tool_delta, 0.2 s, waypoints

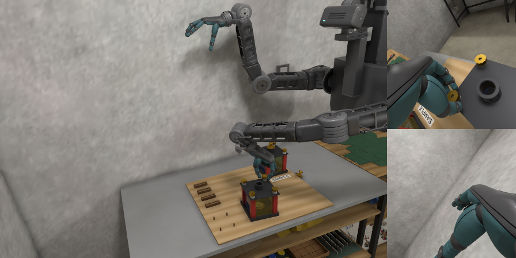R 15 120 1233, -58 80 -13, -78 -59 -19, 96, tips 15 -12 123, 21 106 124, 4 106 125, -13 107 122. L 240 686 1016, -1 100 0, -97 -1 24, 24, tips 17 -28 124, 24 -67 126, 6 -67 126, -11 -43 56. Base. Camera 830, -4 39 92, 99 10 0

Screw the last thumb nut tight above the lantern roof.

R500500500 L500500500500500459509t499505499i500495499m501496500r501503506 B500500500
